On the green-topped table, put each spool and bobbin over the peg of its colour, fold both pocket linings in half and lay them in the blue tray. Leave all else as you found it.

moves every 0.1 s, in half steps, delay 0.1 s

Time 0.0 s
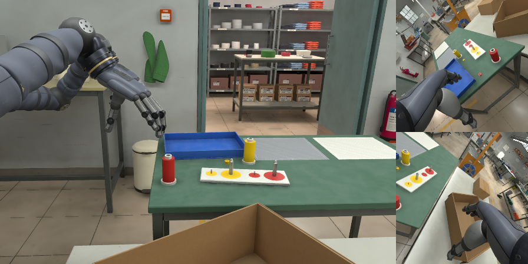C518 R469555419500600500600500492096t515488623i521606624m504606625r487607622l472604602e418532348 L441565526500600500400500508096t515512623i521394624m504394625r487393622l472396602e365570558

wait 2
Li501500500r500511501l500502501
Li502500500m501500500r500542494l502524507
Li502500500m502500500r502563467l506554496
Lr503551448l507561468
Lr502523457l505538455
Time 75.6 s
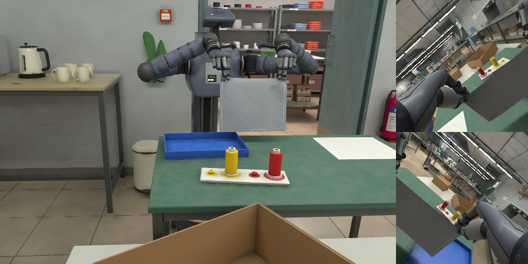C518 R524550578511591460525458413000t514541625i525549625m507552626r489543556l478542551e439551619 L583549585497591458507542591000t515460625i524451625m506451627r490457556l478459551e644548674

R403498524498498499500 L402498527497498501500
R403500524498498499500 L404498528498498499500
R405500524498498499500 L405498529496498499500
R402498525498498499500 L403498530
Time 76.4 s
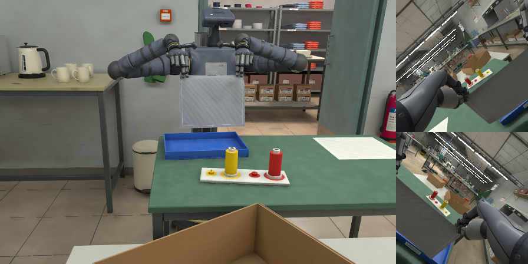C518 R483549589514589456526454415000t514541625i525549625m507552626r489543556l478542551e399552651 L541548596498589454504546589000t515460625i524451625m506451626r490457556l478459551e620540653

R440500515 L443500518
R463500508 L464500511499498502500
R486498504500500500500 L486502504
hold
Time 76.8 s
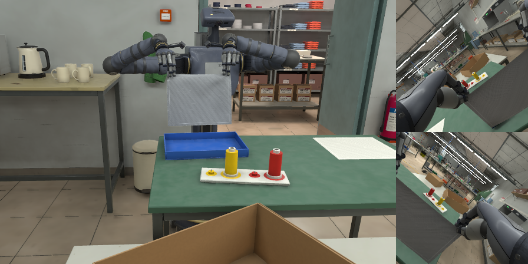C518 R473549591515588456527453416000t514541625i525549625m507552626r489543556l478542551e392549664 L532548599498588453503547588000t515460625i524451625m506451626r490457556l478459551e612537649

hold
hold
hold
hold
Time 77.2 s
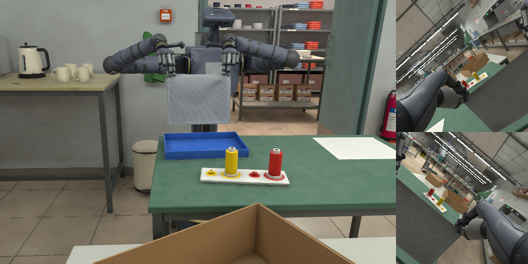C518 R474549591515588456527453416000t514541625i525549625m507552626r489543556l478542551e392549664 L532548599498588453503547588000t515460625i524451625m506451626r490457556l478459551e612537649

hold
R500500500
hold
hold
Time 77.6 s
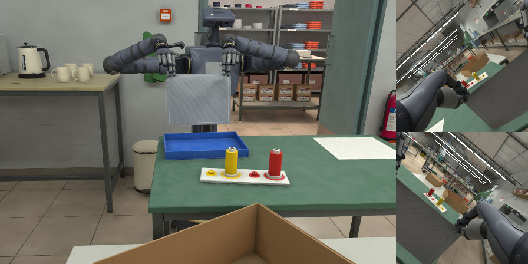C518 R474549591515588456527453416000t514541625i525549625m507552626r489543556l478542551e392549664 L532548599498588453503547588000t515460625i524451625m506451626r490457556l478459551e612537649

hold
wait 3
R503508486502500501500 L503508486503500499500
R505518468504500501500 L504518470504500499500
R508530448508500503500 L508530448508502501500
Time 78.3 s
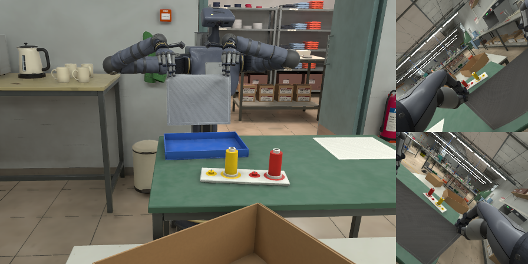C518 R474550589514589456527454415000t514541625i525549625m507552626r489543556l478542551e393550662 L532549597498589454503546589000t515460625i524451625m506451626r490457556l478459551e612539649

R510538434509500503500 L508536433511500499500
R510540427511500504500 L510538427511500499500
R510536427509500503500 L510536427509500499500e493512495
R510530429 L512530428504500499500
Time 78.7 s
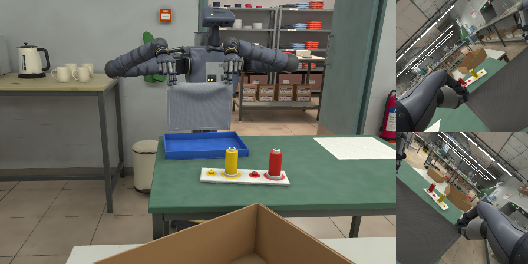C518 R476558575512592463528462412000t514541625i525549625m507552626r489543556l478542551e399555650 L534557583498592461503539592000t515460625i524451625m506451626r490457556l478459551e611543648

R509524431499500502500 L512524430
R509524431 L509524431
R510522429 L510522429
R509524431e528510469 L510524429
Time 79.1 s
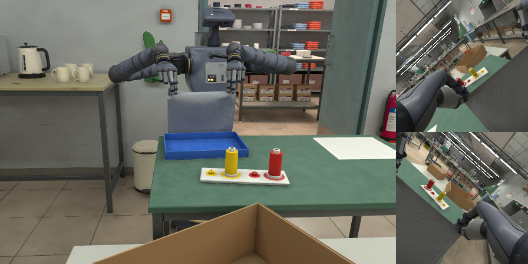C518 R478564560511593465529463412000t514541625i525549625m507552626r489543556l478542551e406559642 L536562568499593463504537593000t515460625i524451625m506451626r490457556l478459551e607546646

R510528434 L511528432
R510534436 L510536434
R510546436498500499500 L510544436e474516491
R507554437 L509552437
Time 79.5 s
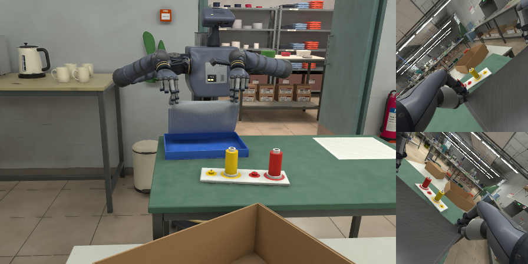C518 R480571545511593464529463412000t514541625i525549625m507552626r489543556l478542551e413562636 L538570553499593463504537593000t515460625i524451625m506451626r490457556l478459551e601550644

R508556441 L508556439497500501500
R507558443498500499500 L508560441
R508556448496500499500 L509560448496500501500
R503554473 L505558474
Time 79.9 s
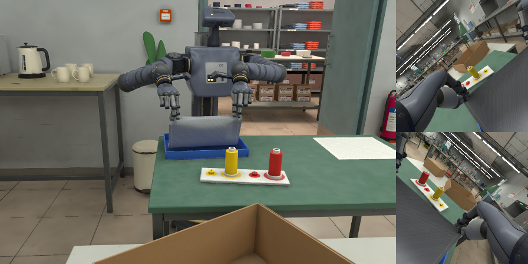C518 R482583532512592464529462412000t514541625i525549625m507552626r489543556l478542551e420568631 L540582540498593462504538592000t515460625i524451625m506451626r490457556l478459551e594556642

R500550506 L500552506
R494538540 L495538539e532522511
R492526561 L494528561
R490524564498500499500 L492528565
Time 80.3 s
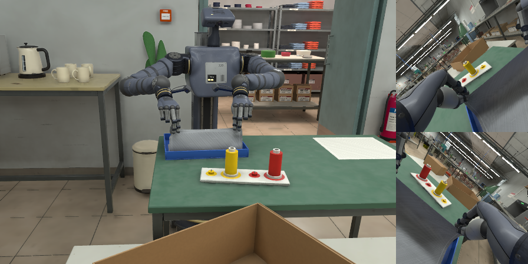C518 R481593535512592463528461412000t514541625i525549625m507552626r489543556l478542551e415571636 L539592543498592461504539592000t515460625i524451625m506451626r490457556l478459551e599561644

R491530558498500499500 L492534561498500499500
R493534551498500499500 L492536552
R492536548 L494536549
R494532542 L496534543500500500500e518518510
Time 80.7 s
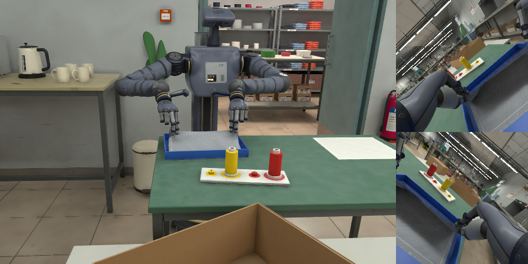C518 R480600547512591461528459413000t514541625i525549625m507552626r489543556l478542551e408573644 L538599556499591459504541591000t515460625i524451625m506451626r490457556l478459551e605568648

R496528537498500499500 L495530539497500501500
R495528532 L495530534
R496528530e483494519 L495530532
R497524527498500499500e486494516 L497526528
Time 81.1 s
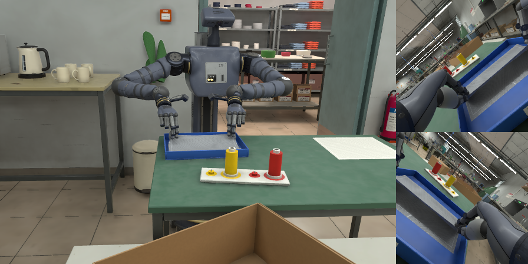C518 R478606555513591460528458413000t514541625i525549625m507552626r489543556l478542551e404573649 L537606564498591458503542591000t515460625i524451625m506451626r490457556l478459551e608572650

R497522522e490502516 L498522523498500499500
R497514514 L499514515
hold
hold
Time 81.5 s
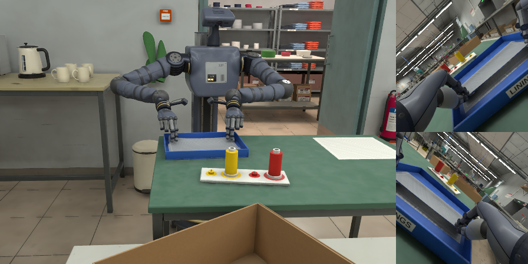C518 R478610559513590459528457414000t514541625i525549625m507552626r489543556l478542551e403573651 L536610568498590457503543590000t515460625i524451625m506451626r490457556l478459551e609575651

hold
R499500502t502513495i498495498m499494496r500500501 Lt501487495i498506498m499506496r500500501l500500501
Rt501501498i499505500m500504498r500499504l500500502 L499498502t501498498i500493501m500495498r500502503l501501503
Rt501488500i501515501m500514500r501498508l501497505 Lt500511499i501485501m500483499r500501505l501502507
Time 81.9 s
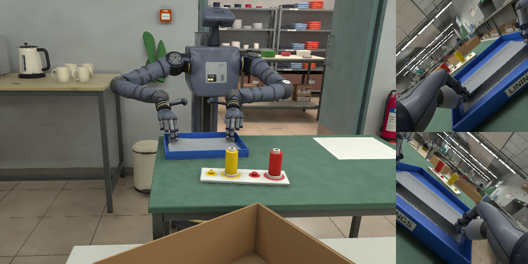C518 R478610559513590459528457414000t514542624i525550626m506553625r490542557l478542552e403573652 L536610568498590457503543590000t515460625i524451625m506450626r490458557l478459552e609575651

Rt501483500i500518500m500516500r500499506l501497507 Lt500516500i501481501m500481500r500502505l500501505
R501498503t500483500i500516499m500513500 Lt500516500i500483498m500484500l500501503
Rt500491500i499508499m500506500r500500502l500500504 L499498502t500508500i499491499m500493500r500500502l500500502
R499496502t500497500i499503500r500500502 L501496504r500500502
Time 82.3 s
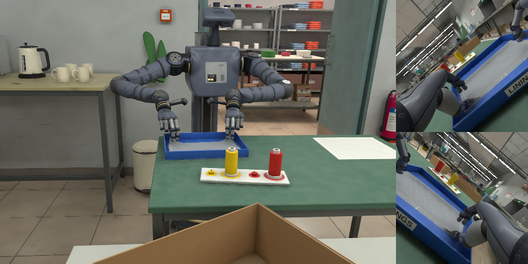C518 R478610559513590459528457414029t515525624i524569625m506569625r490541563l478539559e402573652 L536610569498590457503543590029t515476624i524431625m506431625r490459562l478461557e609575651

R499494504 L501494504r500500502l500500502
R500486506r500500501 L499488504r500500502
R499478508r500499501 L498478506r500500502
R499464510 L499464510
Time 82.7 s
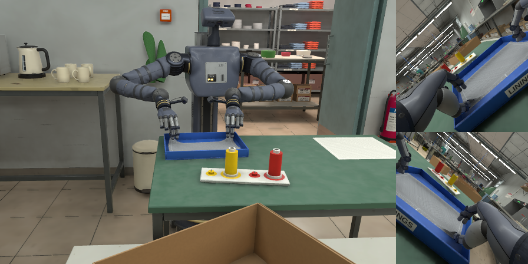C518 R478607561513591459528458414030t515524624i524570625m506569625r490541565l478539560e402572652 L536607570498590457503543590030t515476624i524431626m506430625r490459565l478461559e609574651

R498454512 L499454515r500501501
R497448514 L499448516e506470494
R500450517t500496500i500504500m500504500 L501450515e508468494
R515468524498500499500t500493500i500507500m500507500 L518470508500498500500
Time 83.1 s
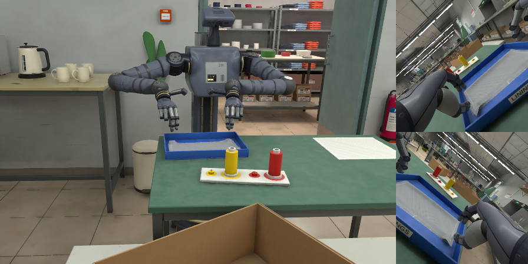C518 R477597564513590459528457414032t515524624i524570625m507570625r490540566l478539560e400568653 L536596573498590457503543590030t515476624i524431626m506430625r490460566l478461559e611568650

R534486531494500498500 L544492500500496500500
R559498544491502497500 L574500494498492499500
R578498557486502497500 L598502492496490499500e562498536
R587498566484502497500 L609502491494490500500e566494542
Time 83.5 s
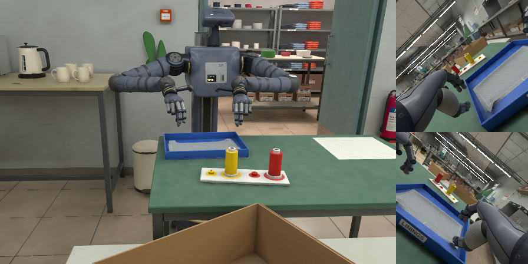C518 R489595573514587453526451417044t515517624i524576625m507576625r490540566l478539560e403573651 L550595572501590456499544590030t515476624i524431626m506430625r490460566l478461559e621568655

R588498569485504495500 L611502492494490500500
R587502566485504495500e560566466 L611504492496490499500
R587508566484502497500e572570468 L611502490496490499500
R587516566482502496500e581578475 L611502490496488499500
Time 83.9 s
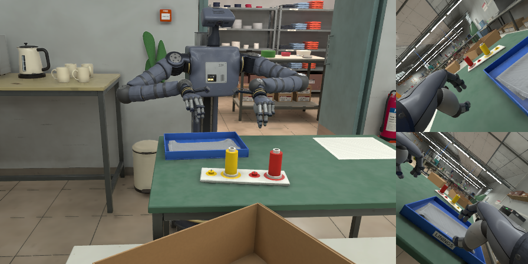C518 R508595587516580443522441423044t515517624i524576625m507576625r490540566l478539560e415587644 L574596570505588453493548588030t515476624i524431626m506430625r490460566l478461559e634567665

R585526565485504495500e586582485 L611502492494488500500
R578536563487504495500 L611502492494490500500
R571542558486502497500 L611502492496490499500
R554536546488500498500 L611502492496488499500e531494540
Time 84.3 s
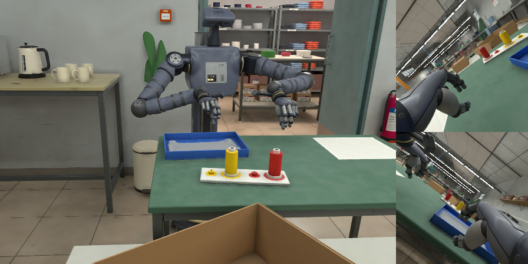C518 R525602600517573434518432429044t515517624i524576625m507576625r490540566l478539560e433604644 L599596568509586450486551585030t515476624i524431626m506430625r490460566l478461559e643567676

R536526529492500497500 L611502492494488498500e527490537
R516514514 L611500490494490498500
L610502489496490501500
R500500500 L609502491496488501500
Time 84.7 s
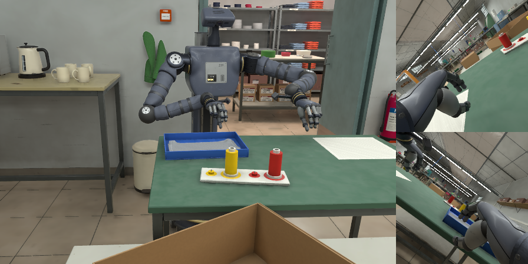C518 R530605604518571431517429432044t515517624i524576625m507576625r490540566l478539560e438608646 L623597566514584448479554582030t515476624i524431626m506430625r490460566l478461559e648565683

L609502491494488498500e513496524
L609504491494490498500e511494518
L600508492494490498500
L567520496
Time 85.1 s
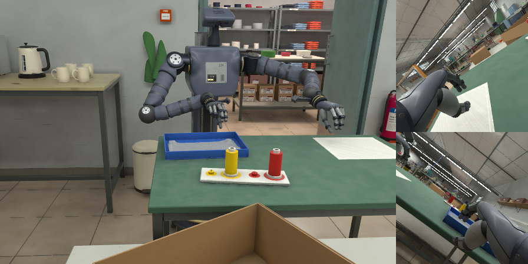C518 R530605604518571431518429432044t515517624i524576625m507576625r490540566l478539560e438608646 L647598564519582446473557578030t515476624i524431626m506430625r490460566l478461559e650565687

L530530498498496499500
L509522499500498500500
L500508500
hold
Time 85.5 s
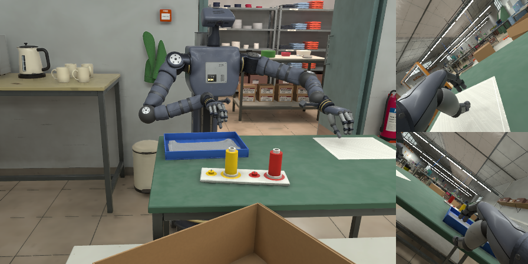C518 R530605604518571432518429432044t515517624i524576625m507576625r490540566l478539560e438608646 L651602563520582446472557577030t515476624i524431626m506430625r490460566l478461559e649567687

hold
R502504501 L502516501
R504512501498500499500 L503532503
R508520503496500499500 L505538504
R509524503494500498500 L503532503
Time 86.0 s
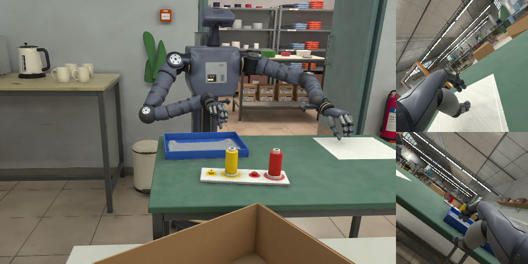C518 R530607604518570431517429432044t515517624i524576625m507576625r490540566l478539560e438609647 L651606564520582446472557577030t515476624i524431626m506430625r490460566l478461559e649570687

R513528505492500497500e506510506 L497526501
R513532505492500497500e508510507 L490518503
R513530505494500500500e509510510 L473508505
R511526504496500501500 L451504506
